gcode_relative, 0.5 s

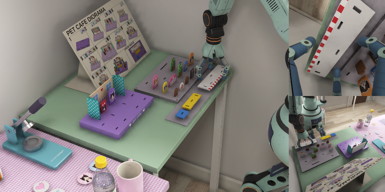R 329 -273 21, 0 0 -100, 98 -21 0, 95, tips 0 -56 147, 48 28 147, -48 28 147. Base. Camera 16 1254 981, 31 -76 -57, -93 -35 -4

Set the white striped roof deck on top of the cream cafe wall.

G91 G1 X-0.2 Y-0.8 Z-11.4 A0.0 B0.0 C0.0 S95.3
